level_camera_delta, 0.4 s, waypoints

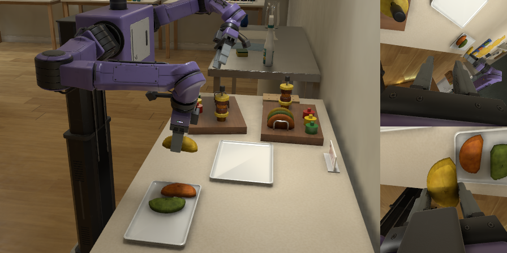R -34 498 1090, -13 94 30, -9 29 -95, 54. L 108 380 1499, -27 70 -66, 35 -57 -74, 38. Base. Camera 649, 0 39 92, 100 -1 0

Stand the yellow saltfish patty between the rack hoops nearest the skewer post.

R538455619522490511498 L488500446480494506500 B500500500
